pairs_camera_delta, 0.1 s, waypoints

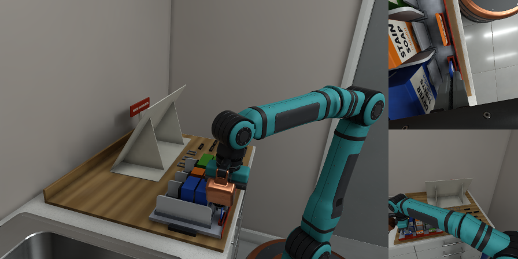R 82 209 791, -6 93 36, 95 17 -26, 3. Base. Camera 554, 6 -93 -36

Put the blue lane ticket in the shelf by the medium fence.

position x=-1 y=+17 z=+6 rotation rx=-0.1 ry=+0.0 rz=+0.1 grip=-3 | base forward=+0 left=+0 turn_left=+0.0
